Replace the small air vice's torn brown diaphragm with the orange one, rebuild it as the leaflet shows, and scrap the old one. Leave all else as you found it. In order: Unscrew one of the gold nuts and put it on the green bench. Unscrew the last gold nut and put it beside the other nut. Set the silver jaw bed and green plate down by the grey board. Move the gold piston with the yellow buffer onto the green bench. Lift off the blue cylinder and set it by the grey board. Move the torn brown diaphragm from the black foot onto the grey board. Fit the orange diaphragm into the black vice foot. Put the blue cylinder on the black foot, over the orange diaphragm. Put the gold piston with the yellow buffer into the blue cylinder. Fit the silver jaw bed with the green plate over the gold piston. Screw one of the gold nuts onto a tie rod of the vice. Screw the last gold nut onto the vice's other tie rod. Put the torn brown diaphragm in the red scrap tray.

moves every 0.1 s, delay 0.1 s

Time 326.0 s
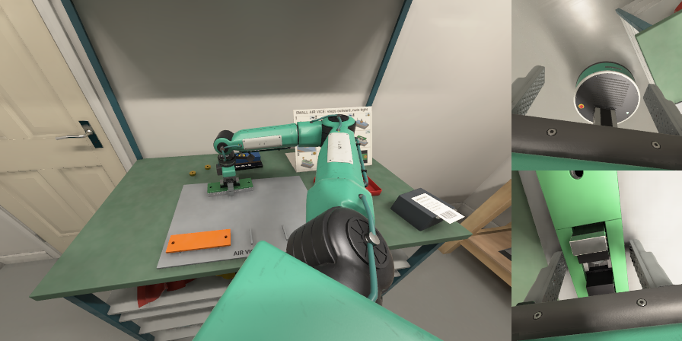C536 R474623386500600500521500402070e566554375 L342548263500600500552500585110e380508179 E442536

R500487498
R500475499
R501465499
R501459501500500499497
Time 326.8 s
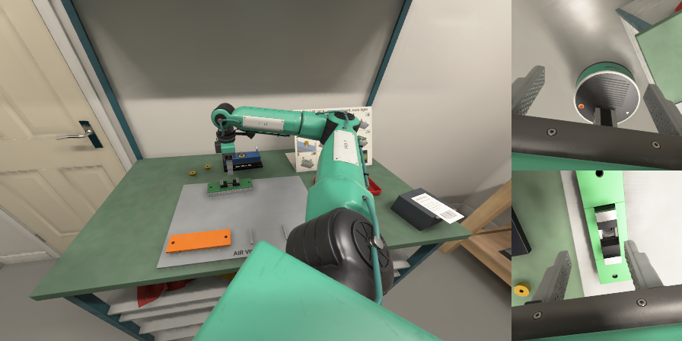C536 R475598395500600500521500402059e566552375 L342548263500600500552500585110e380508179 E442536

R509494549
R509497550500500500492
R509499550
R509499550501499500493
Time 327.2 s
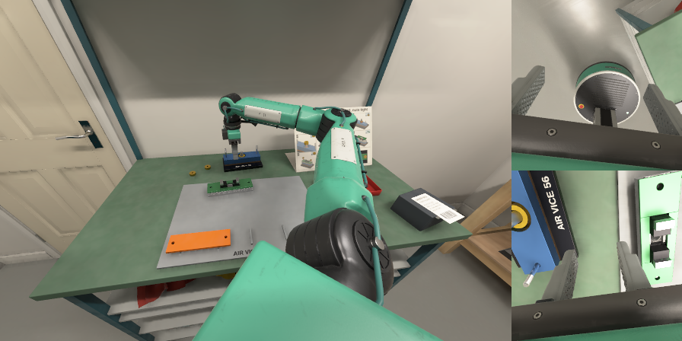C536 R479597417500600499521499402044e562549376 L342548263500600500552500585110e380508179 E442536

R510500549
R509500546501500500497e476490506
R506505535
R504508522502500499500
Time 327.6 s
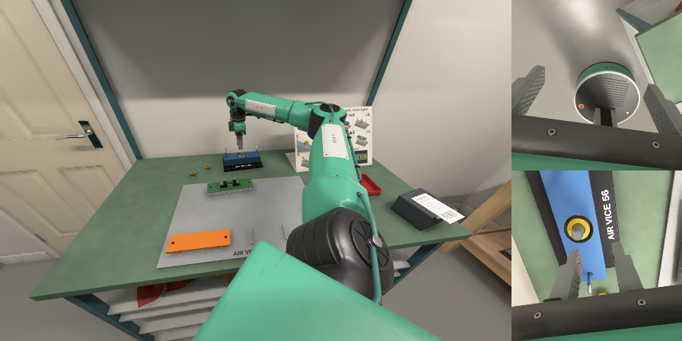C536 R482598437500600499522499402034e555546377 L342548263500600500552500585110e380508179 E442536

R503507509
hold
hold
R500498499
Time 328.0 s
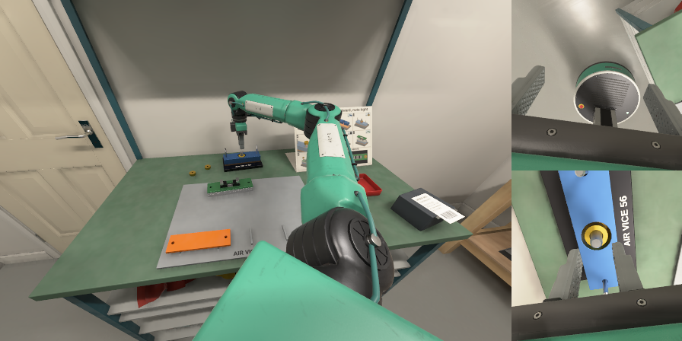C536 R483600439500600500522500402034e553547378 L342548263500600500552500585110e380508179 E442536

R500500499
R499508499
R499515499
R500518499
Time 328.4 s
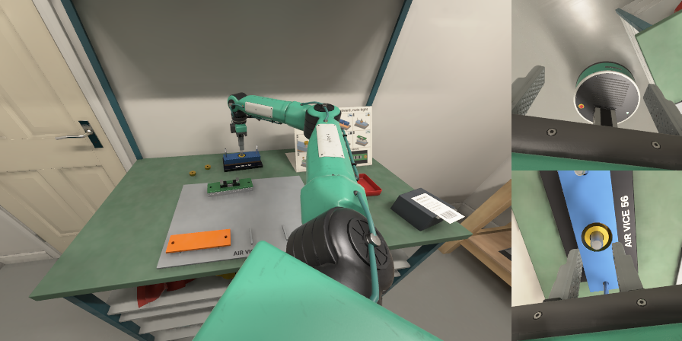C536 R482604440500600500522500402034e553548378 L342548263500600500552500585110e380508179 E442536

R501519498
R501515498
R500511498
R500505499
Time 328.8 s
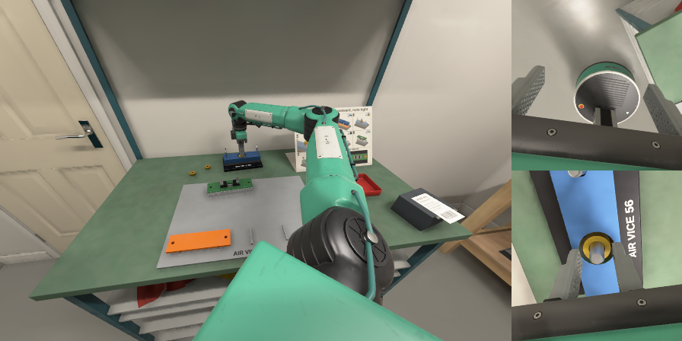C536 R482611439500600500522500402034e553550378 L342548263500600500552500585110e380508179 E442536

hold
hold
R501498498500500501466
hold
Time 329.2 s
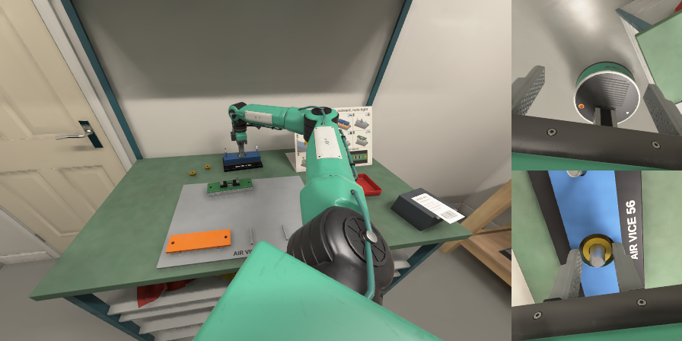C536 R483612439500600500522500402021e553550378 L342548263500600500552500585110e380508179 E442536

hold
R500499499
R500497499
R500488499
R500477499
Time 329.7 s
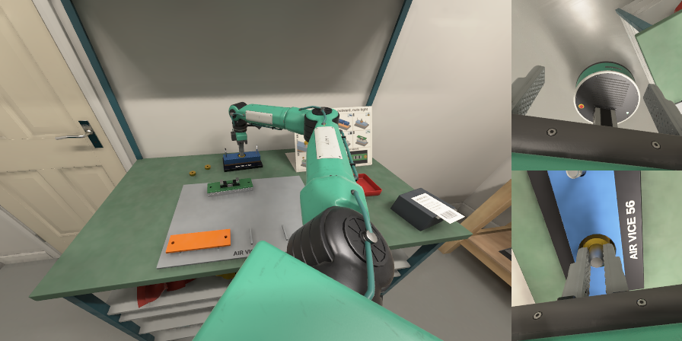C536 R483610439500600500522500402015e553550378 L342548263500600500552500585110e380508179 E442536

R501469498
R502466499
R508465501
R515466503e501490499
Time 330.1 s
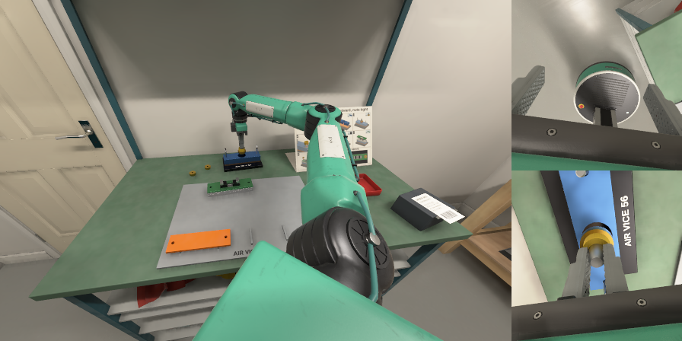C536 R484597440500600500522500402015e554547378 L342548263500600500552500585110e380508179 E442536

R528473506
R538482509
R545491511
R548497512
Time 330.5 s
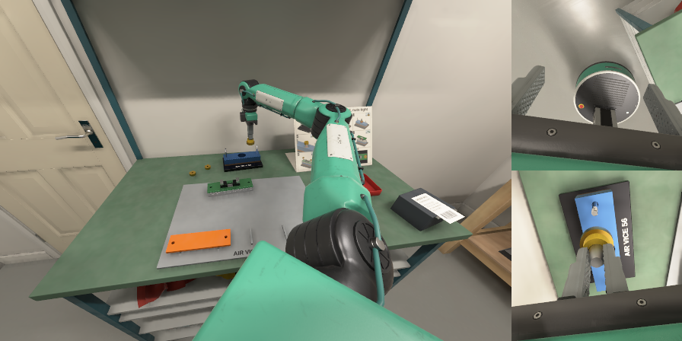C536 R499589444499600500522500402015e562548375 L342548263500600500552500585110e380508179 E442536

R548503512
R543509510
R534519508
R524529505
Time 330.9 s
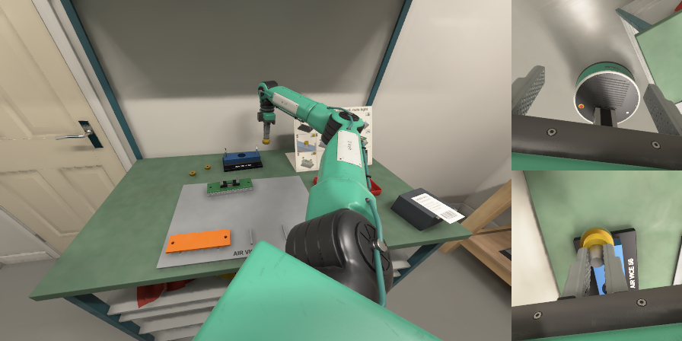C536 R517594449499600500522500402015e570553373 L342548263500600500552500585110e380508179 E442536

R513534502
R505535500
R501530498
R501523498
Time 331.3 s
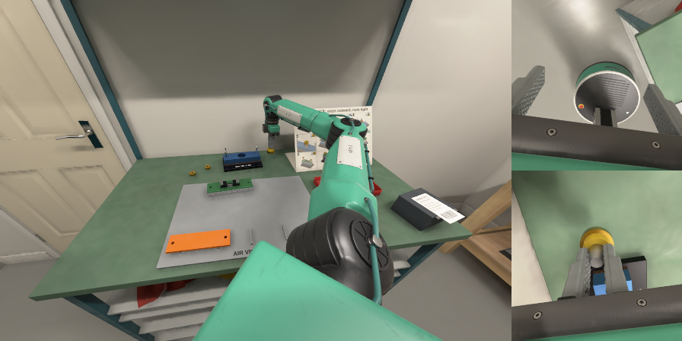C536 R521610450500600500522500402015e572557372 L342548263500600500552500585110e380508179 E442536

R501512498
hold
hold
hold
R500504499
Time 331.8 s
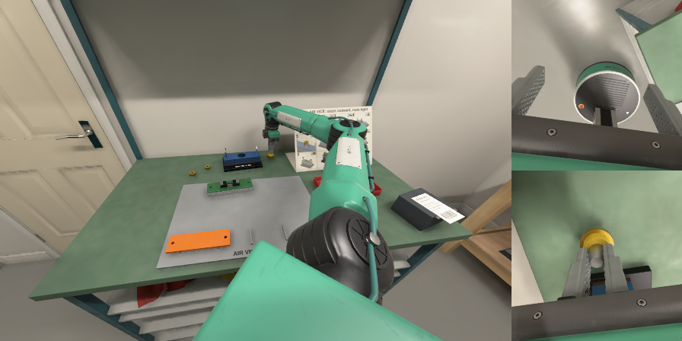C536 R521614450500600500522500402015e573558372 L342548263500600500552500585110e380508179 E442536

R500510499
R501510498
R501507498500500500517
R500503498
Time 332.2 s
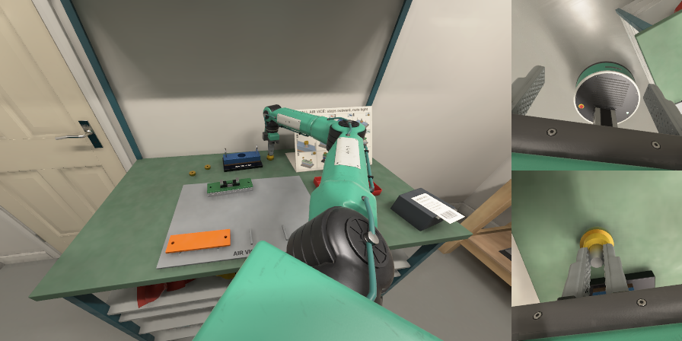C536 R521618450500600500522500402015e573558372 L342548263500600500552500585110e380508179 E442536

hold
hold
R501496499
R501486499
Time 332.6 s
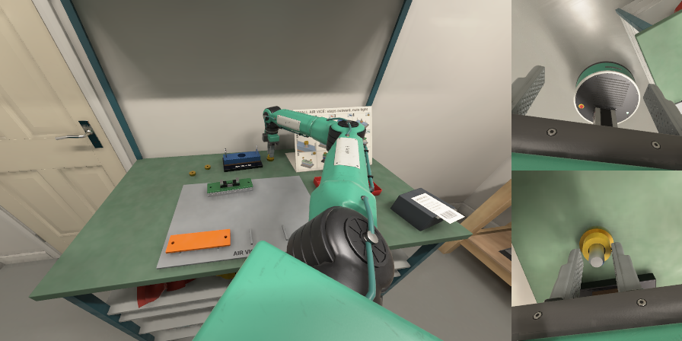C536 R521619450500600500522500402032e572558372 L342548263500600500552500585110e380508179 E442536

R500473498500500500503
R495462497
R488458495500500500513
R474464491
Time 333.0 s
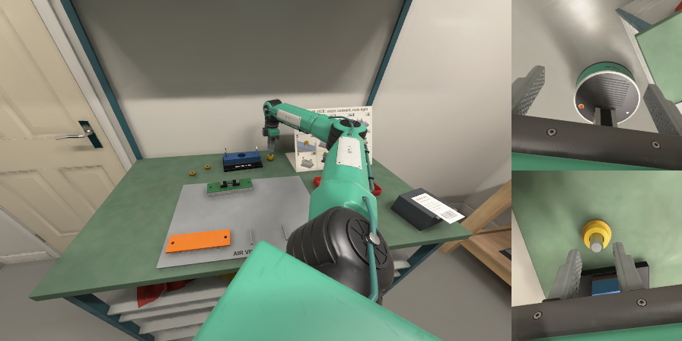C536 R520609450500600500522500402035e572557372 L342548263500600500552500585110e380508179 E442536

R461473488501500499512e480484507
R453486486e476484508
R449494484500500500511e473486508
R449499483e469487509
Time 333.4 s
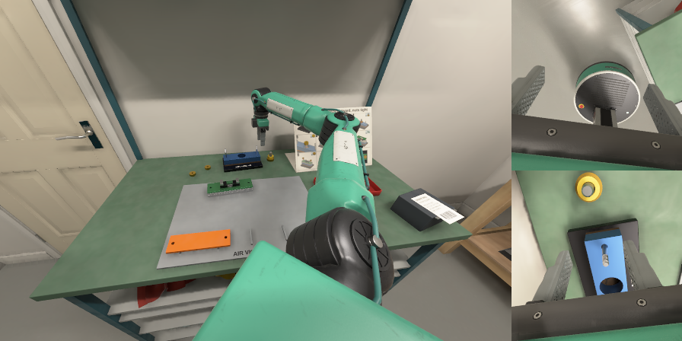C536 R505598446500600501522501402057e565552375 L342549263500600500552500585110e380508179 E442536

R452499485500500501504
R465506488
R479512492
R491508496
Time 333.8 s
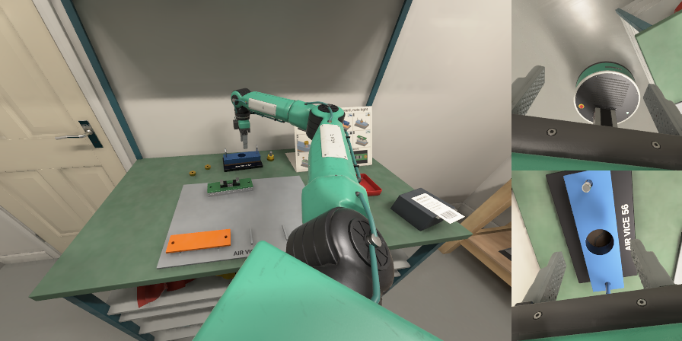C536 R484599440500600500522500402072e554548378 L342548263500600500552500585110e380508179 E442536

R498502498500500500500
hold
hold
R501509498
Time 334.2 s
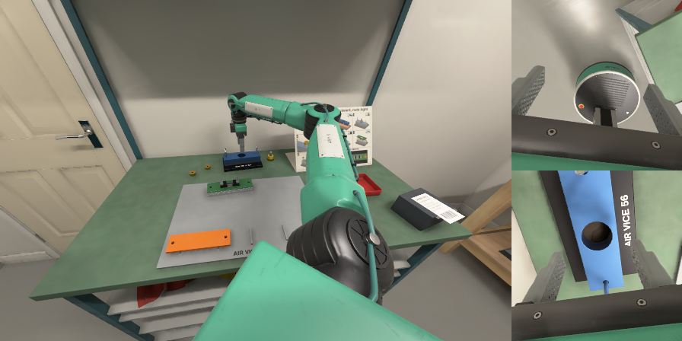C536 R482601439500600500521500402072e553548378 L342548263500600500552500585110e380508179 E442536

R501522499
R501528499
R501528499
R501522498
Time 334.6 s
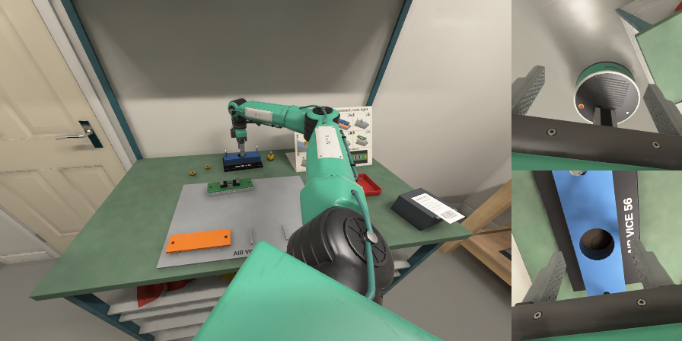C536 R482611439500600500522500402072e553551378 L342548263500600500552500585110e380508179 E442536

R501515498
R501507498
hold
R500499499
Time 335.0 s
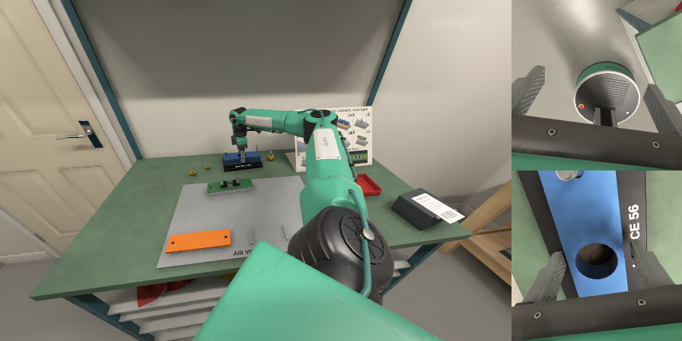C536 R483617439500600500522500402072e553552378 L342548263500600500552500585110e380508179 E442536

R500499499500500500460
R500498499500500500460
R500498499500500500460
R500498499500500500460
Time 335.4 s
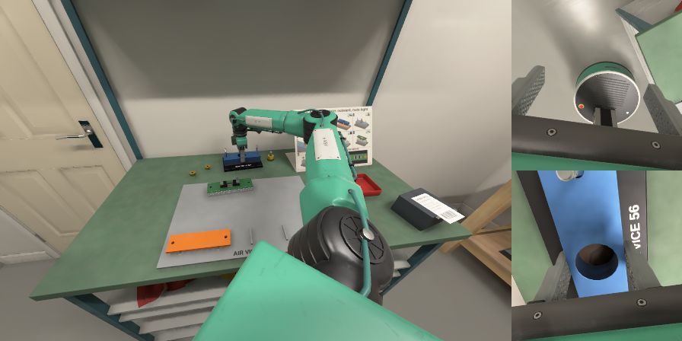C536 R483617439500600500522500402056e553552378 L342548263500600500552500585110e380508179 E442536

R500496499500500500490
R500486498500500500490
R500474498500500500490e498490499
R500465498
R500460498
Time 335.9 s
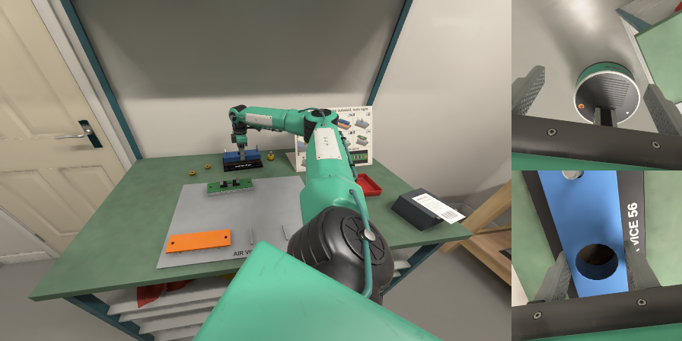C536 R483611439500600500522500402056e553549377 L342548263500600500552500585110e380508178 E442536

R500461498
R500463497
R505464493
R511465487
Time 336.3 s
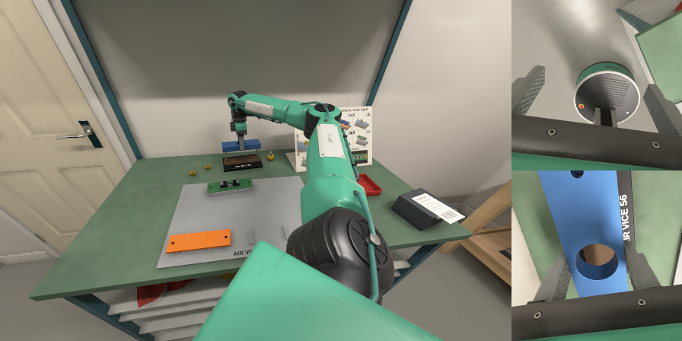C536 R483596439500600500522500402056e554546377 L342548263500600500552500585110e380508178 E442536

R522477475
R532489464
R537495459
R537497459
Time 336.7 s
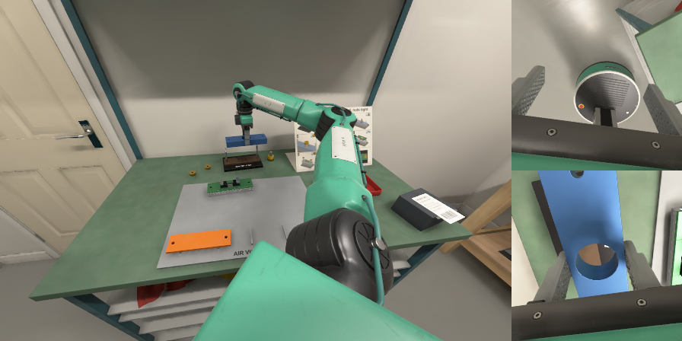C536 R494589427500600501522500402056e571553373 L342548263501600500552500585110e380508178 E442536

R537497458
R536497458
R537497458e531533479
R537499458e530533477
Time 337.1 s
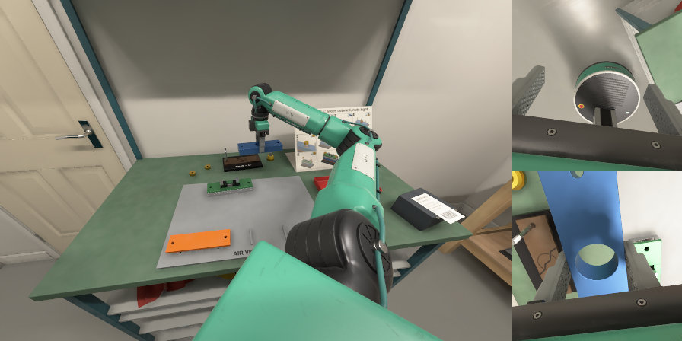C536 R510589410500600501521501402056e587567364 L342548263501600500552500585110e380508179 E442536

R534506461e531525474
R530515465e532513472
R522525474e530504473
R514533484e525496477
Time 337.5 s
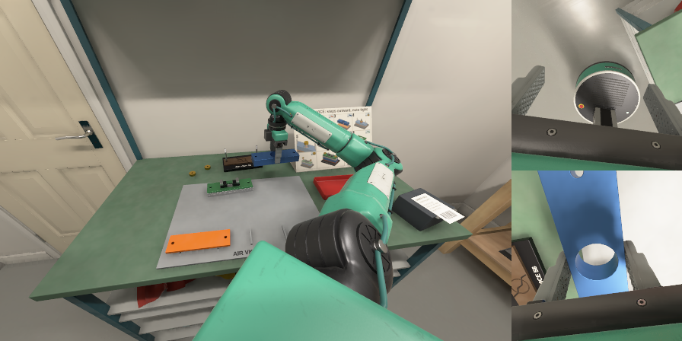C536 R523594395500600501521501402056e600575352 L342548263500600500552500585110e379508179 E442536

R507537492e516490485
R503536496500501500500e511490490
R501531498e505496495
R501524498
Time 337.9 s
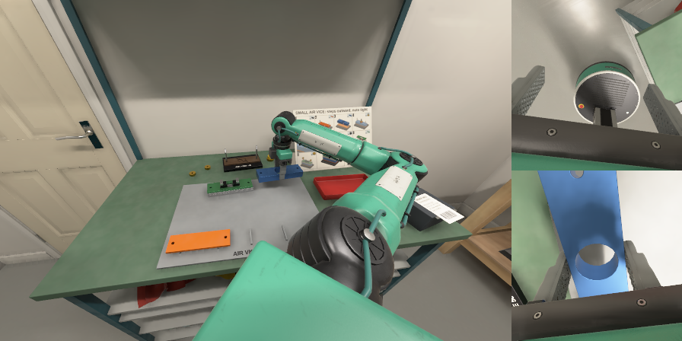C536 R526612392500600500521500402056e606572346 L342549263500600500552500585110e379508179 E442536

R500511498
R500501498
hold
hold
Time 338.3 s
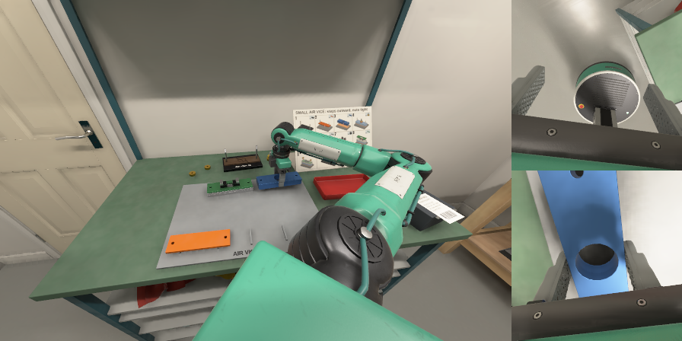C536 R526617392500600500521500402056e606572346 L342548263500600500552500585110e380508179 E442536

hold
hold
R500497499
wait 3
R500503499
R500509499
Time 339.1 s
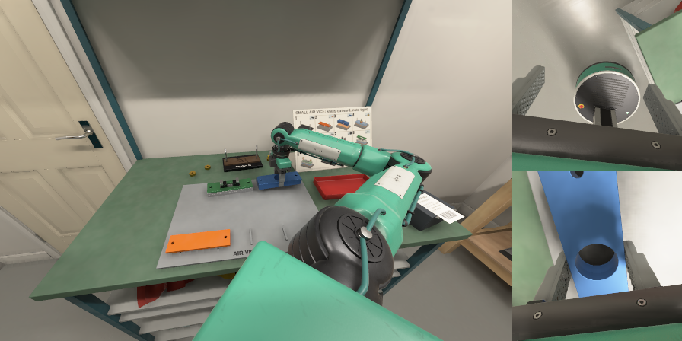C536 R526618393500600500521500402056e606572346 L342548263500600500552500585110e379508179 E442536

R501509499
R501507499500500500514
R500503498
hold
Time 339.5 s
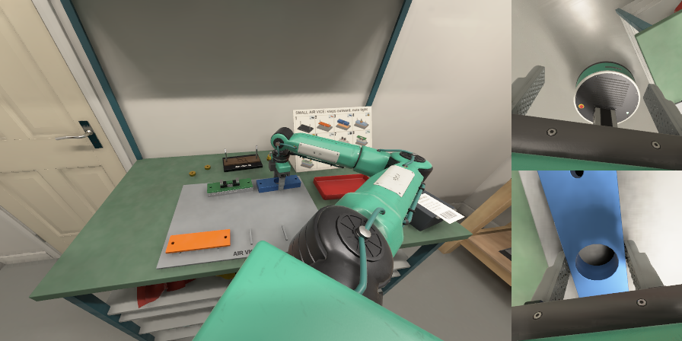C536 R526623393500600500521500402070e606571346 L342548263500600500552500585110e379508179 E442536

hold
R501497499
R501487499
R500475499
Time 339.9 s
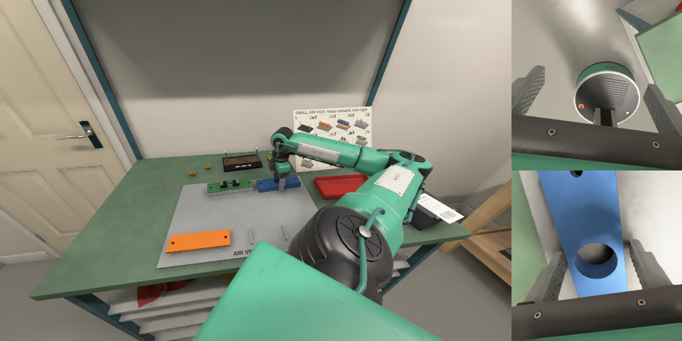C536 R526620393500600500521500402070e606571346 L342549263500600500552500585110e380508179 E442536

R495465503e491500510
R490462510e485498517
R480470521e476491526
R471482530e470485531
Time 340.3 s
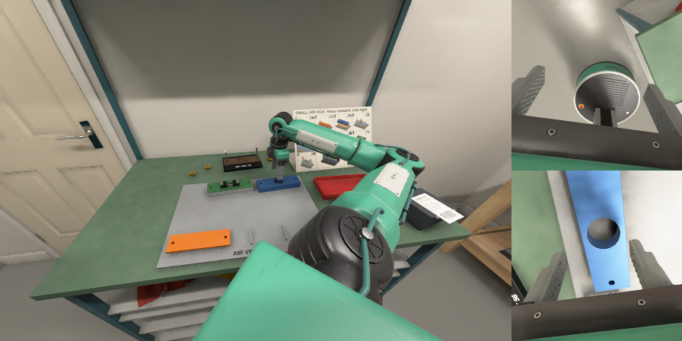C536 R523607396500600500521500402070e603571350 L342548263500600500552500585110e379508179 E442536

R466491535e465483532
R465497537501499500500e462484531
R465498538
R465499538
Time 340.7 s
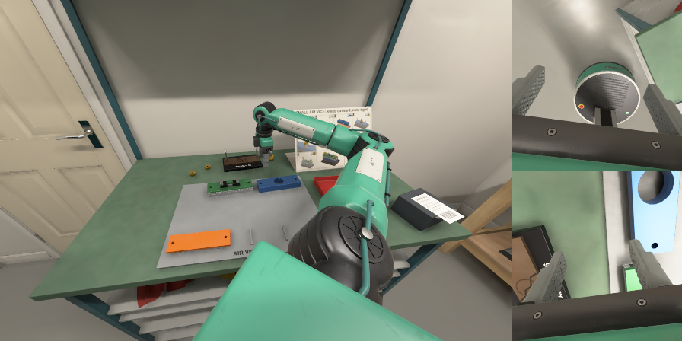C536 R506604414500600500522500402070e584562366 L342548263500600500552500585110e380508179 E442536

R465499537
R464499538
R466499537
R468500535e451487517
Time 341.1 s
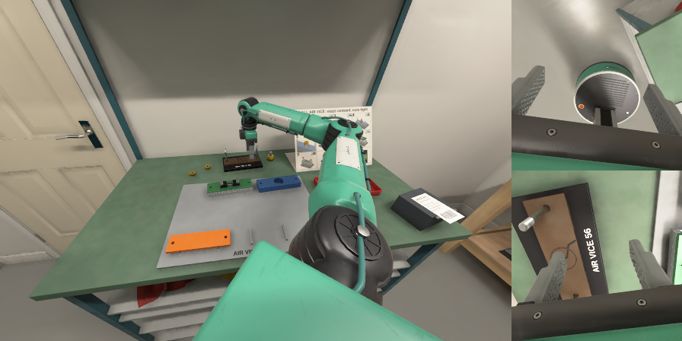C536 R490604431500600499522499402070e565557375 L342548263500600500552500585110e380508179 E442536

R476505526
R485508516
R495507507
R499502502
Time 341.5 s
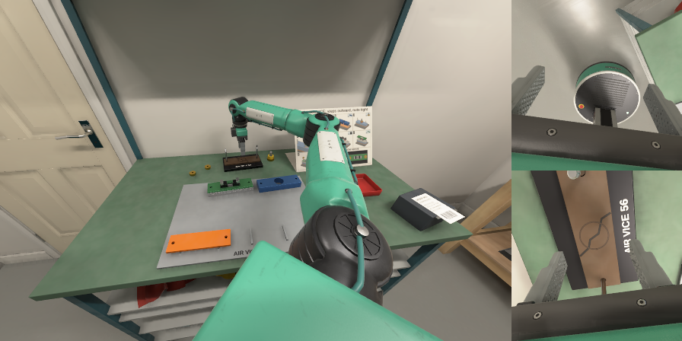C536 R483607439500600500522500402070e554555378 L342548263500600500552500585110e380508179 E442536

hold
hold
R500509498
R500520498
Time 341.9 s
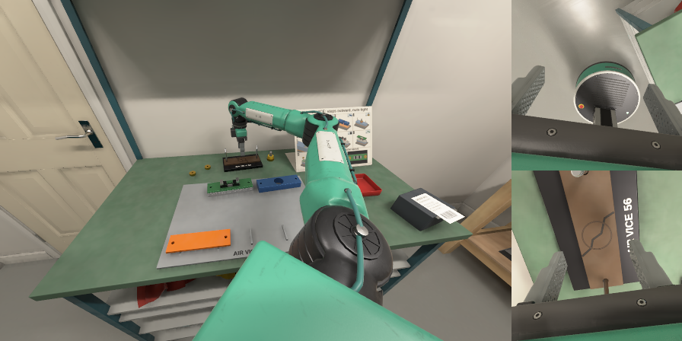C536 R483609439500600500522500402070e554555379 L342548263500600500552500585110e380508179 E442536

R501525498
R501524498
R501519499
R500513499
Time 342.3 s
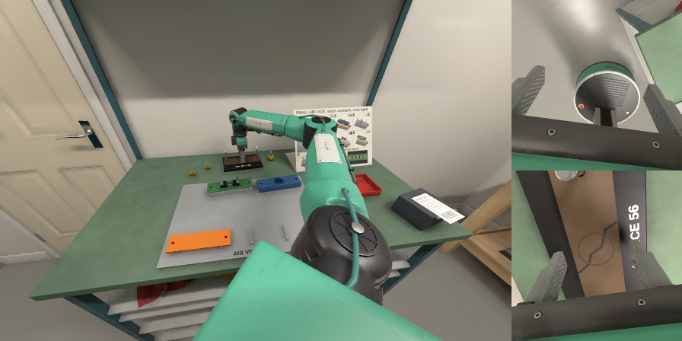C536 R483619439500600500522500402070e554557378 L342548263500600500552500585110e380508179 E442536

R500506498
hold
hold
R501498499500500500460
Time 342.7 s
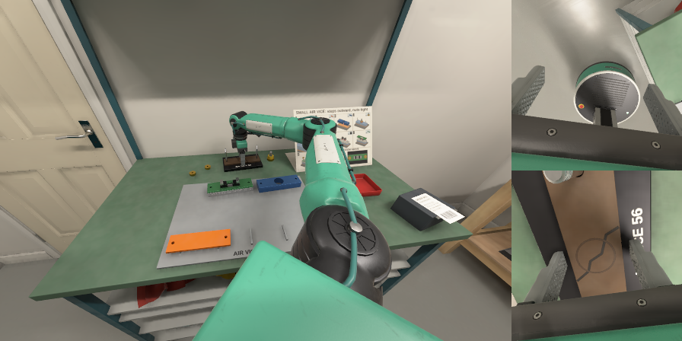C536 R483621439500600500522500402070e554558379 L342548263500600500552500585110e380508179 E442536

R501498499500500500460
R500498499500500500460
R500499499500500500490
R500497499500500500490
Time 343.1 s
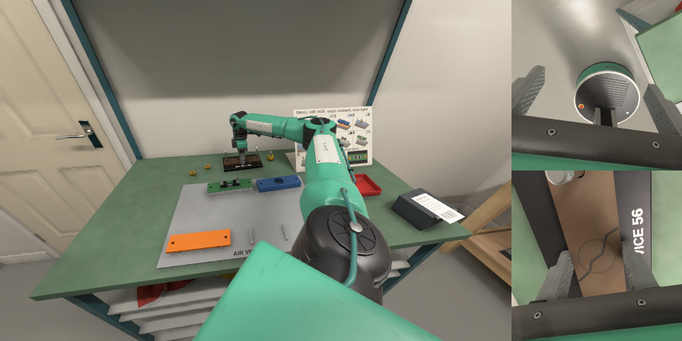C536 R483621439500600500522500402053e554558379 L342548263500600500552500585110e380508179 E442536

R500487498500500500490
R500476498501500500490
R501469498
R501466499500500500500
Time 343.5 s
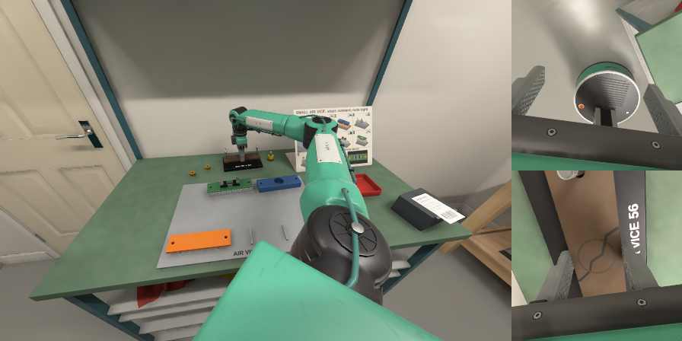C536 R483613439500600501522501402053e554557378 L342548263500600500552500585110e380508179 E442536

R500465499
R500466498
R500466497e494490501
R499466493e496489500
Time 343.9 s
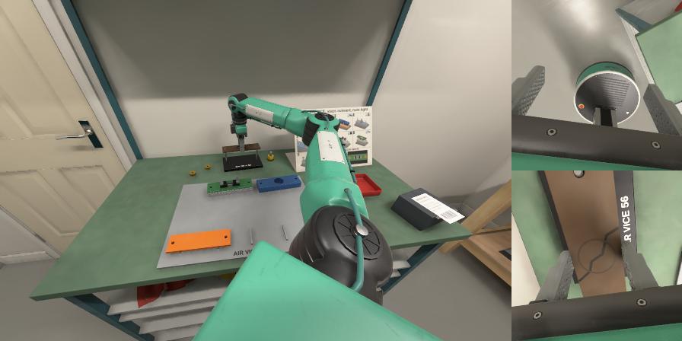C536 R483599439500600500522500402053e554553378 L342548263500600500552500585110e380508179 E442536

R498473477e506494498
R498483461
R498491451
R497496447
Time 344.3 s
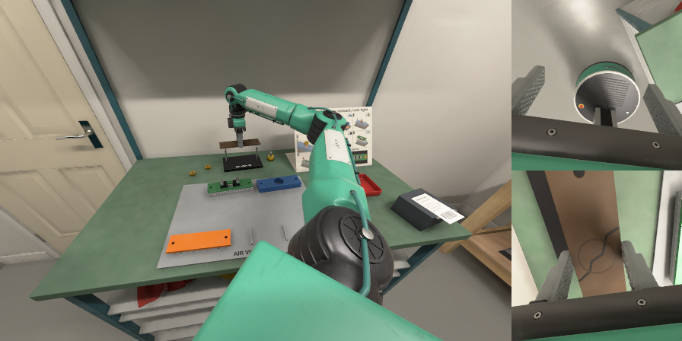C536 R482591425500600501522501402053e560553377 L342549263500600500552500585110e380508179 E442536

R496499446
R496500445
R496500445
R497499445
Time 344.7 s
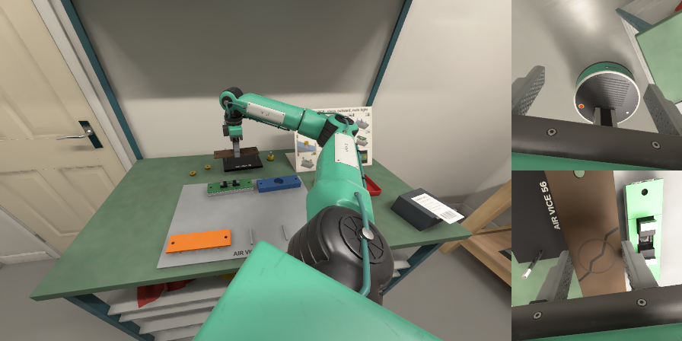C536 R480591405500600501522501402053e566555375 L342549263501600500552500585110e380508179 E442536

R497499445
R497499444
R496499445
R496501446499501500500
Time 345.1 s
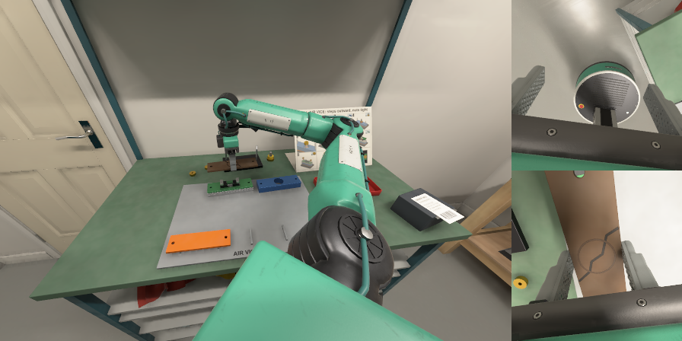C536 R478591379500600501522501402053e569556374 L342549263500600500552500585110e380508179 E442536

R497509450e495497501
R498518456e496497501
R498528468
R499535480
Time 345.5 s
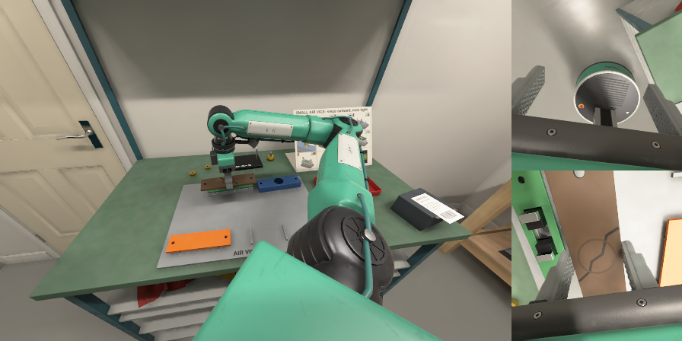C536 R477599361500600501521501402053e568556374 L342548263500600500552500585110e380508179 E442536

R500539490
R501538496
R501533498
R501525498
